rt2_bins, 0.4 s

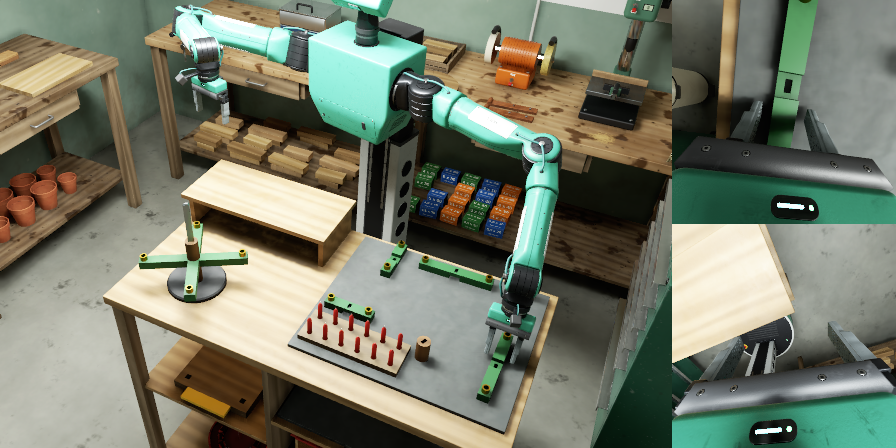R 462 -279 317, 0 0 -100, 0 -100 0, 110. L 488 798 37, 31 6 -95, 21 -98 1, 56. Base. Camera 1618 1148 1319, -61 -49 -62, -64 77 2

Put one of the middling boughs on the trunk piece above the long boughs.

0 128 128 128 128 128 128 0 128 128 121 128 128 128 125 128 128 128
